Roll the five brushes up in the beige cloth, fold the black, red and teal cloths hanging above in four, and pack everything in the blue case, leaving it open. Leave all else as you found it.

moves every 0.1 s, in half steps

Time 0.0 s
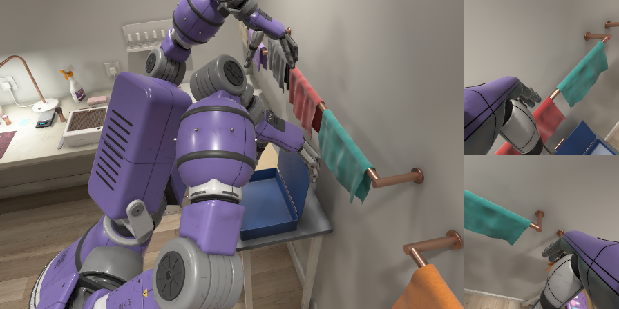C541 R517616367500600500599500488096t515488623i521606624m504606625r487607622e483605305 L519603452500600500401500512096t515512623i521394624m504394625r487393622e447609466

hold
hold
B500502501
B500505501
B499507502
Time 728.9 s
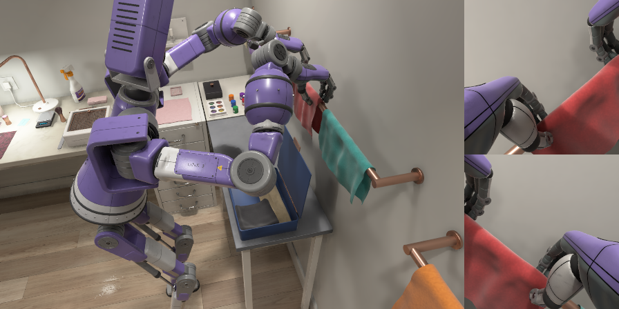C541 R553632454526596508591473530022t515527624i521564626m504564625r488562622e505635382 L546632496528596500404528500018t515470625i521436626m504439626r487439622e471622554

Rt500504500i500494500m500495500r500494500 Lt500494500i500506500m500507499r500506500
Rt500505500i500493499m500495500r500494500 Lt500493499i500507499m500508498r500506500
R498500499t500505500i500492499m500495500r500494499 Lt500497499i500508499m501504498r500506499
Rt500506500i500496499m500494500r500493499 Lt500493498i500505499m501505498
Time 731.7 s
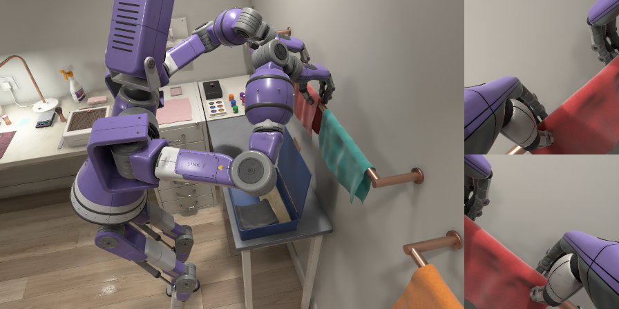C541 R554632454526596508591472531017t515529625i521562627m503560626r487557623e505635382 L546632496528596500404528500016t516470625i521438626m504440627r487443623e471622554

hold
hold
hold
hold
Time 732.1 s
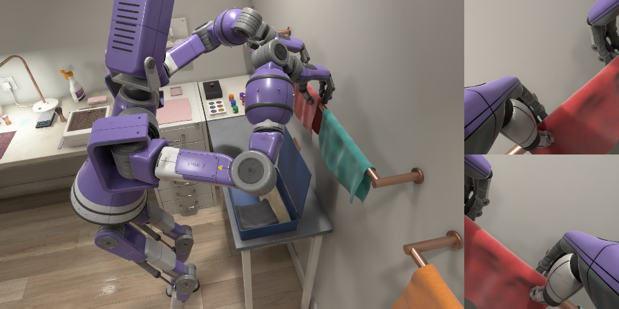C541 R554632454526596508591472531017t515529625i521562627m503560626r487557623e505635382 L546632496528596500404528500016t516470625i521438626m504440627r487443623e471622554

R496500499 L496498499
R494498498
R494496498 L494494498
R494494498 L494492498
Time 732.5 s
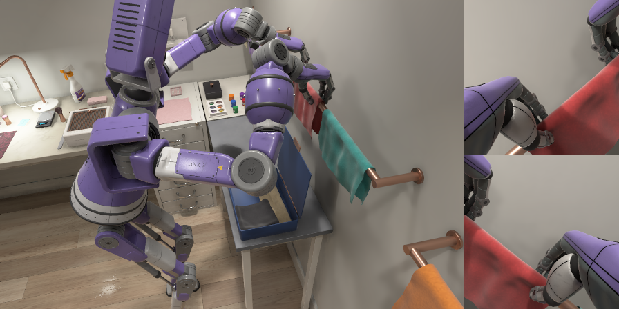C541 R554632454526596508591473531017t515529625i521562627m503560626r487557624e505635382 L546632496528596500404528500017t516471626i521438626m504440627r487443623e471622554

R492492497 L492492497e496486501
R492492497 L492490497e495490502
R492490499 L492490497
R492490499 L492490497
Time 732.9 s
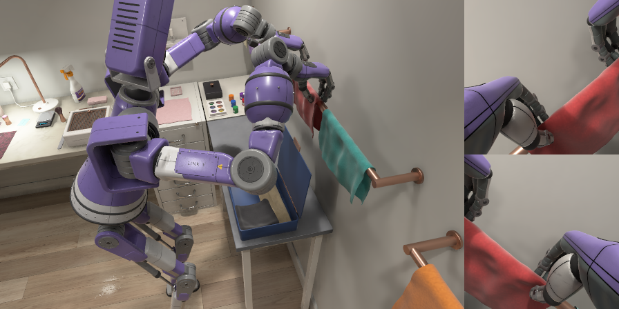C541 R553630454527596508591472530014t515531625i521560626m504559626r487555623e505634382 L545630496528596500404528500014t516469625i521439626m504440627r487445623e470620554

R494496500 L494494498
R496500499 L498498499
R498500499 L498498499
R497498501 L498498499r500501499
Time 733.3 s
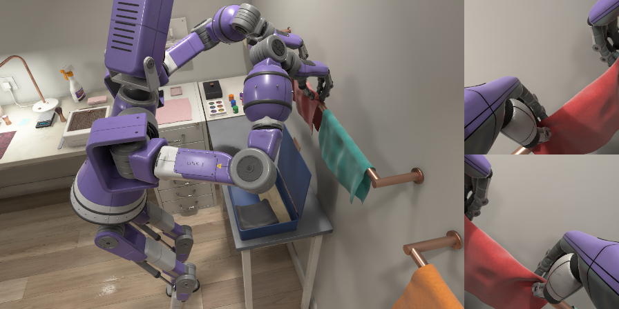C541 R552629454527596508591472530007t515536624i521558626m504557625r488552622e505633382 L545629495528596500404528500006t516463624i521442625m504443625r488447622e470620554

R497496501 L498498499
R496496501 L498496499
R496496499 L497494501r500499500
R498494499t500501500 L497494501
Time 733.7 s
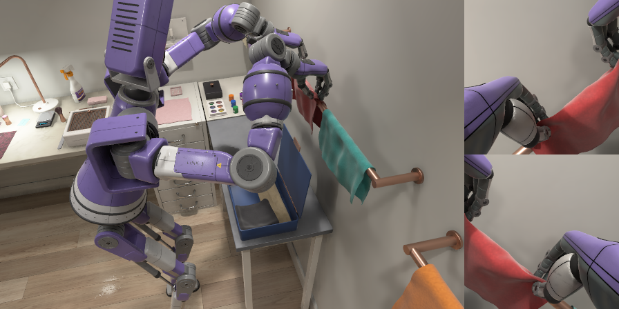C541 R552628454526596508591473530004t515537624i521555625m504556625r488552622e505633382 L544628495528596500404528500002t516461623i521443625m504445625r488447621e470620554

R498494499 L497494501m500501500
R498494499i500499500 L498494499
R498494499t500501500m500499500 L498494499t500499500
R500494500 L498494499
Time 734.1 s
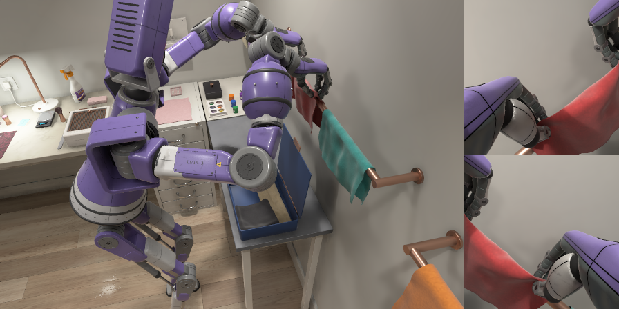C541 R552627454526596508591473530003t515538624i521554625m504556625r488552622e505632382 L544627495528596500404528500001t516461623i521443625m504446625r488447621e470619554

R500494500t500502500i500499500 L498496499i500501500
Ri500498500m500499500 L500496500m500501500
R498496499 Lt500499500
Rt500502499m500498499 Li500501500
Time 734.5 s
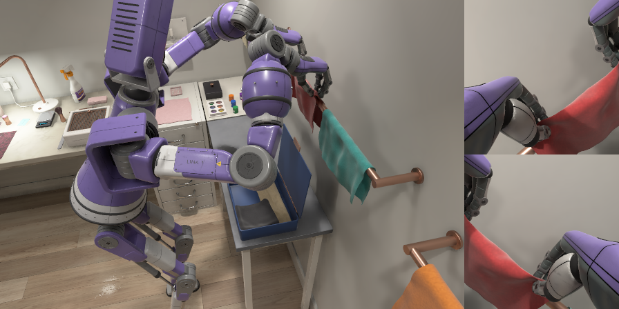C541 R551626454526596508591473530002t515538624i521554625m504555625r488552622e505632382 L544626495528596500404528500000t516460624i521444625m504446625r488447621e470619554

Rt500503499i500497499 L498500499
Lt500499500i500501500m500501500
hold
Li500501500
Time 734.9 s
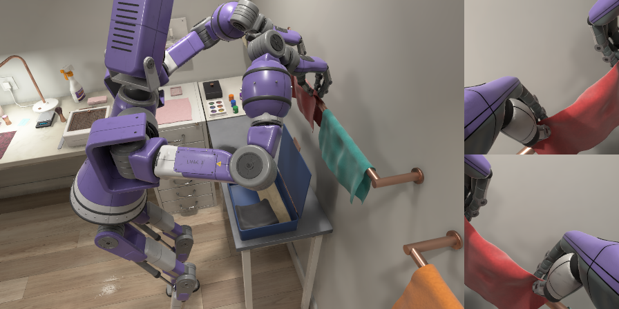C541 R551626454526596508591473530001t515538624i521554625m504555625r488552622e505631382 L543626495528596500404528500000t516460624i521444625m504447625r488447621e470619554

Lt500498500i500502500m500501500
hold
Lt500498499
Lt500497499i500502499m500502499
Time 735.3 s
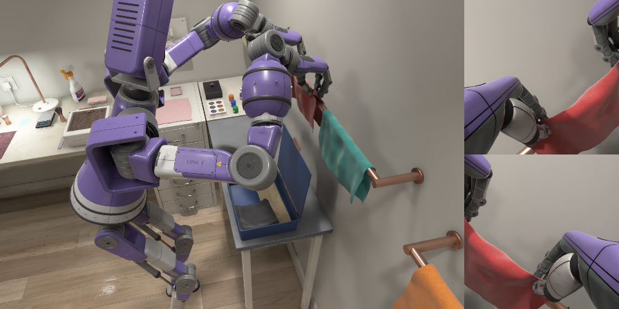C541 R551626454526596508591473530001t515538624i521554625m504555625r488552622e505631382 L543626495528596500404528500000t516460624i521445625m504447625r488447621e470618554

hold
hold
hold
hold
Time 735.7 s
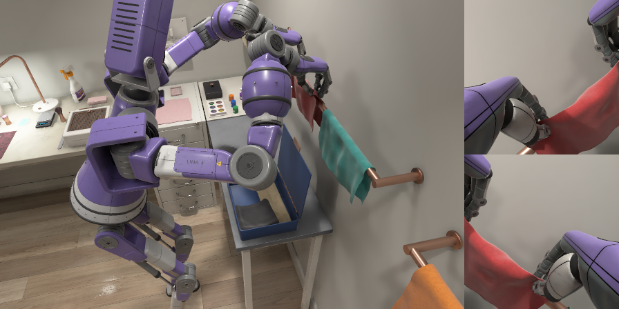C541 R551626454526596508591473530001t515538624i521554625m504555625r488552622e505631382 L543626495528596500404528500000t516459624i521445625m504448625r488447621e470619554

hold
hold
hold
hold
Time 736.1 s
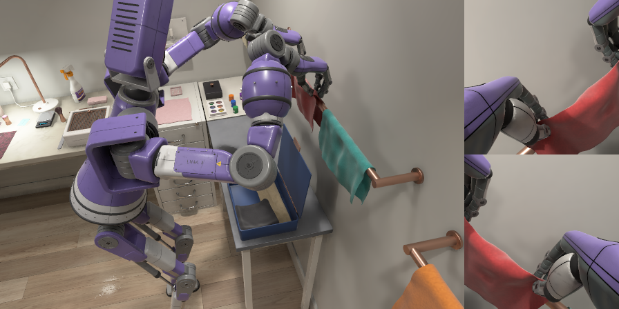C541 R551626454526596508591473530001t515538624i521554625m504555625r488552622e505631382 L543626495528596500404528500000t516459624i521445625m504448625r488447621e470619554

R500498500 L500498500
R498496499t500506499i500496499m501498500r500499499 L498494499t500494498i500504499m500502499
R494490500t500507498i500495499 L496488499t500493498i499505499
R492484499 L494484498
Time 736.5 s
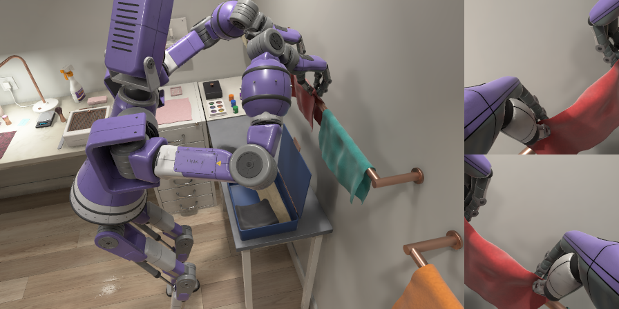C541 R551625453526596508591472530000t516539624i521554626m504554625r488551621e505631383 L543625495528596500404528500000t516459624i521445625m504448625r488447621e470618553

R490478498t500507498i499494498m500497499 L492478499
R488476498 L490476498i500505498m500503499
R486476497 L487474500
R484476496e497480497 L484476498
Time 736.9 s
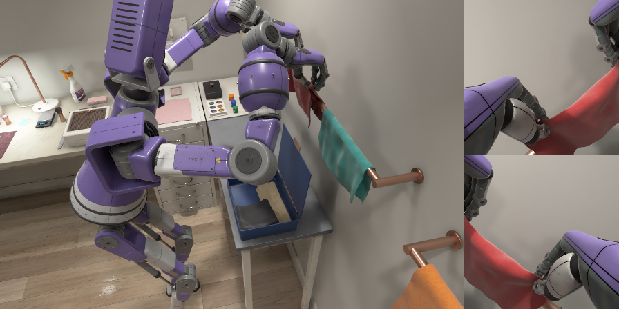C541 R548620453526596508591473530000t515539624i521553626m504553625r488551621e505628383 L541620495528596500404528500000t515459624i521445625m503448625r488447621e470616553

R479478494501500498500m500497499 L478478496
R472478494 L472480494499500497500
R464482493501500496500 L464482493499500496500
R458482493501500496500i500493498e490482481 L456484493500500494500e480486510
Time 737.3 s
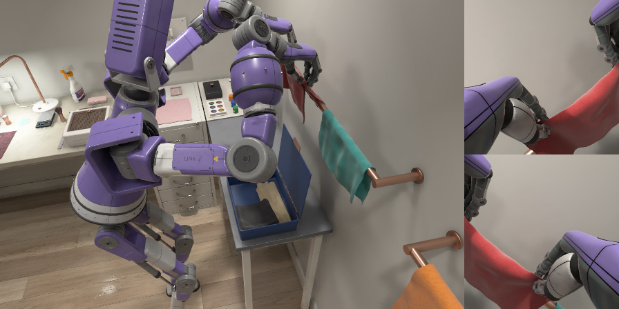C541 R542616452528595509591470530000t515539624i521553626m504553625r488551621e504625382 L535616494530595500405530500000t515459624i521445625m503449625r488447621e468614554

R452486491502500494500t501508498e486474474 L451486493500500494500
R450488491502500494500e481466470 L450488492500500494500
R450496491502500494500e481474465 L452496491499500496500
R452502491502500494500t500509497m500497499e479474465 L454504492500500494500
